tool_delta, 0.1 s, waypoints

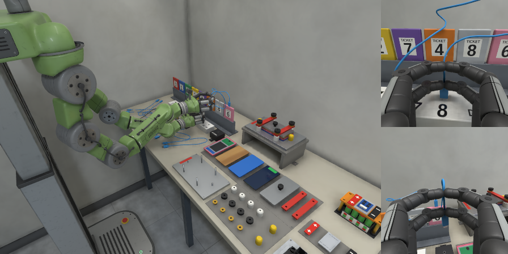R 84 504 1040, 91 -5 42, 42 2 -91, 0, tips 19 -8 130, 18 6 132, -18 7 131, -18 -8 131. L 35 671 1198, 78 -5 62, 62 1 -78, 0, tips 18 6 131, 18 -4 131, -18 -8 131, -18 7 132. Base. Camera 1557, -3 54 84, 100 5 0

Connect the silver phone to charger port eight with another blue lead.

R501500499t500503498i500493496m500494497r500506497 L501500500500500501500t500492494i500513492m500513491r500486491 B500501500
